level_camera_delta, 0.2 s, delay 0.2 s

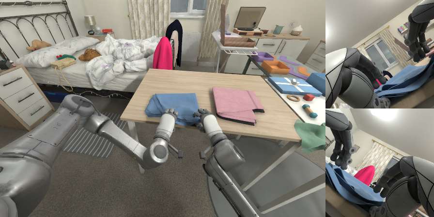R 172 463 456, -19 59 78, -14 -81 57, 26, tips 15 29 134, 25 72 135, 6 72 135, -12 72 131. L 56 462 459, 23 59 77, -16 81 -57, 27, tips 15 -29 134, 25 -72 136, 7 -72 135, -11 -72 132. Base. Camera 1255, 0 65 76, 100 0 0

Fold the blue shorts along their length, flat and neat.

R500501471500500500499t500500500i500500500m500501499r500500500 L500500471500500500499t500500500i500500500m500500500r500500500
